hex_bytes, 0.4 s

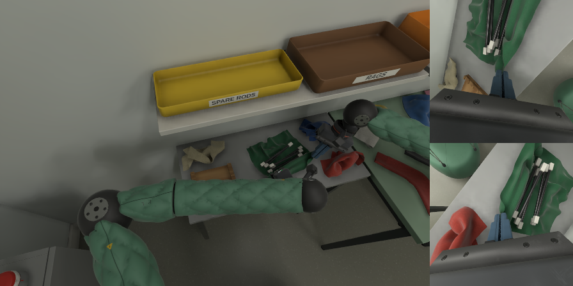R 370 692 369, -33 92 -19, -88 -23 43, 2. L 192 694 261, -17 85 49, 47 51 -72, 2. Base. Camera 748, -2 85 52, 100 3 0

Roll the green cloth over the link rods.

8137EF8098067F0777FC48018197FF82C7F17F7F24800800800
